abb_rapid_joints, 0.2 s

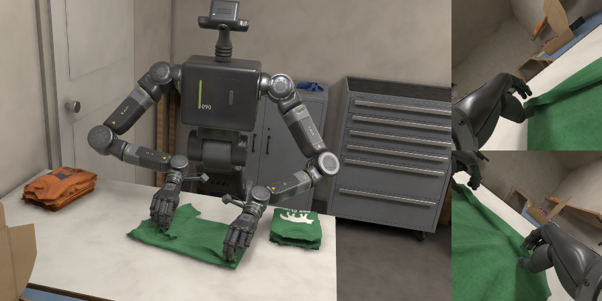R joints 40 36 -91 117 -26 -85 96, 413 -98 795, 46 -2 -89, 89 -5 46, 24, tips 15 27 124, 21 66 126, 4 66 125, -12 67 122, -28 69 110. L joints 27 37 -57 97 -28 -35 77, 539 131 794, 55 -14 -82, -80 20 -57, 24, tips 15 -27 124, 24 -66 125, 6 -67 125, -10 -40 66, -21 -39 60. Torso joints 310. Base. Camera 1689 217 1590, -92 -10 -37, -13 99 7
T_ROB_R: MoveAbsJ [40.3,36.0,-90.6,117.2,-25.9,-85.0,95.6], vmax, fine, tool0;
T_ROB_R: g_MoveTo 24.3;
T_ROB_R: Set_thumb [14.9,27.0,124.4];
T_ROB_R: Set_index [21.0,66.2,125.7];
T_ROB_R: Set_middle [4.2,66.4,125.0];
T_ROB_R: Set_ring [-12.3,67.0,121.6];
T_ROB_R: Set_little [-27.5,69.0,109.6];
T_ROB_L: MoveAbsJ [27.1,37.1,-57.4,97.3,-27.8,-35.2,77.0], vmax, fine, tool0;
T_ROB_L: g_MoveTo 24.2;
T_ROB_L: Set_thumb [15.0,-27.2,124.3];
T_ROB_L: Set_index [23.9,-66.2,125.4];
T_ROB_L: Set_middle [6.5,-66.5,125.2];
T_ROB_L: Set_ring [-9.8,-40.4,65.9];
T_ROB_L: Set_little [-21.0,-38.7,59.7];
Set_torso [310.3];
Set_base [0.0,0.0,0.0];

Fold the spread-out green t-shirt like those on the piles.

T_ROB_R: MoveAbsJ [40.5,35.9,-89.9,117.8,-23.3,-85.2,94.5], vmax, fine, tool0;
T_ROB_R: g_MoveTo 24.5;
T_ROB_R: Set_thumb [14.9,26.8,124.9];
T_ROB_R: Set_index [21.2,66.5,125.6];
T_ROB_R: Set_middle [4.2,67.1,125.4];
T_ROB_R: Set_ring [-12.3,66.4,121.5];
T_ROB_R: Set_little [-27.8,68.3,109.5];
T_ROB_L: MoveAbsJ [28.8,37.9,-59.0,98.2,-23.3,-36.8,74.9], vmax, fine, tool0;
T_ROB_L: g_MoveTo 24.0;
T_ROB_L: Set_thumb [15.0,-26.7,123.9];
T_ROB_L: Set_index [23.4,-67.0,124.7];
T_ROB_L: Set_middle [6.5,-66.4,125.2];
T_ROB_L: Set_ring [-9.9,-40.5,66.0];
T_ROB_L: Set_little [-20.7,-38.6,59.6];
